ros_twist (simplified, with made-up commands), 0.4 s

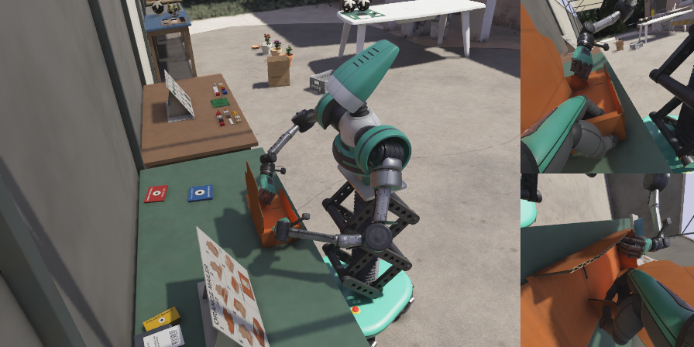R 445 -126 33, 59 15 -79, -22 98 3, 0, tips 16 34 107, 20 48 107, 6 45 63, -10 43 56, -22 42 51. L 371 114 29, -39 -18 -90, -10 98 -16, 5, tips 16 -31 125, 21 -50 124, 4 -51 124, -12 -53 122, -28 -63 109. Base. Camera 720 1333 1122, -16 -83 -53, -97 24 -8

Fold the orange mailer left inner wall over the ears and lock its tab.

right_twist: {linear: {x: 0.003, y: -0.003, z: 0.011}, angular: {x: 0.00, y: 0.00, z: 0.00}}
right_gripper: {position: 0.000}
right_thumb: {thumb_x: -0.003, thumb_y: -0.025, thumb_z: 0.018}
right_index: {index_x: -0.009, index_y: 0.031, index_z: 0.035}
right_middle: {middle_x: 0.000, middle_y: 0.000, middle_z: 0.000}
right_ring: {ring_x: 0.000, ring_y: 0.000, ring_z: 0.000}
right_little: {little_x: 0.000, little_y: 0.000, little_z: 0.000}
left_twist: {linear: {x: 0.004, y: 0.000, z: -0.005}, angular: {x: 0.00, y: 0.10, z: -0.01}}
left_gripper: {position: 0.000}
left_thumb: {thumb_x: 0.004, thumb_y: -0.020, thumb_z: -0.014}
left_index: {index_x: 0.000, index_y: 0.012, index_z: -0.008}
left_middle: {middle_x: 0.000, middle_y: 0.002, middle_z: -0.003}
left_ring: {ring_x: 0.002, ring_y: 0.002, ring_z: 0.000}
left_little: {little_x: 0.000, little_y: 0.000, little_z: 0.000}
cmd_vel: {linear: {x: 0.000, y: 0.000}, angular: {z: 0.003}}
